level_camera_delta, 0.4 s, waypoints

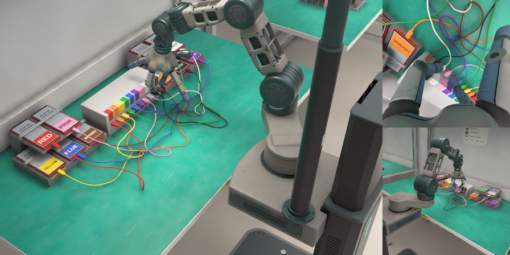R -121 1085 1527, -14 98 10, -57 0 -82, 26, tips 0 -22 158, 124 0 138, 0 22 158, -124 0 138. Base. Camera 1201, 0 64 77, 100 0 0

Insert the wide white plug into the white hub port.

R511477492500500500538t500477500i500500499m500523500r500500500 B500500500
